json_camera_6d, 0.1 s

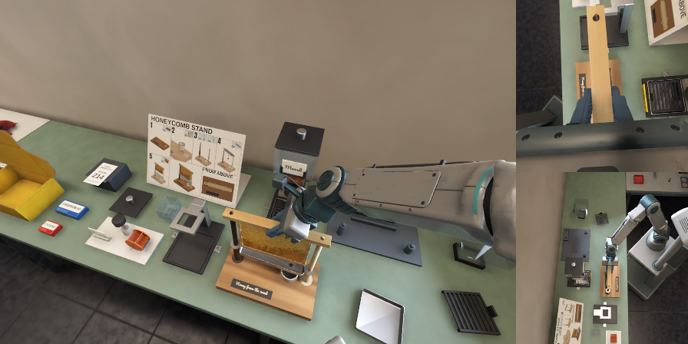R 38 136 601, -50 46 73, 31 -70 65, 26. Base. Head 60 47. Camera 1617, 0 -68 -73
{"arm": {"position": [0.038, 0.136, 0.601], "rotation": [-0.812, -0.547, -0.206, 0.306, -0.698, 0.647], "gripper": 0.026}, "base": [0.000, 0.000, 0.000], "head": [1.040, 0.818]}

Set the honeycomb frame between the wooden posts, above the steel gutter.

{"arm": {"position": [0.039, 0.139, 0.604], "rotation": [-0.811, -0.548, -0.206, 0.307, -0.698, 0.647], "gripper": 0.000}, "base": [0.000, 0.000, 0.000], "head": [1.039, 0.818]}
